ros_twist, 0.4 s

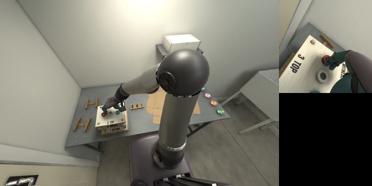R 356 267 198, 0 1 -100, 5 100 1, 87, tips 15 -5 125, 24 98 125, 6 98 125, -10 40 63, -21 39 59. Base. Camera 17 141 787, 62 -11 -78, -17 -98 0

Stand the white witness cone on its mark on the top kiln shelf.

twist: {linear: {x: -0.002, y: 0.001, z: 0.034}, angular: {x: 0.00, y: 0.00, z: 0.00}}
gripper: {position: 0.088}
thumb: {thumb_x: 0.000, thumb_y: 0.000, thumb_z: 0.000}
index: {index_x: 0.000, index_y: 0.000, index_z: 0.000}
middle: {middle_x: 0.000, middle_y: 0.000, middle_z: 0.000}
ring: {ring_x: 0.000, ring_y: 0.000, ring_z: 0.005}
little: {little_x: 0.000, little_y: 0.000, little_z: 0.000}
cmd_vel: {linear: {x: 0.000, y: 0.000}, angular: {z: 0.000}}
